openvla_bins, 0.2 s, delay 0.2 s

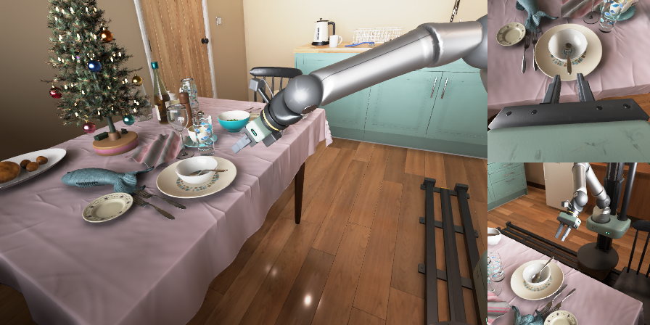R -8 -46 705, -58 42 70, 56 -42 71, 28. Base. Camera 455, -7 -88 -47

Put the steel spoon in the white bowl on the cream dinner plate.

done
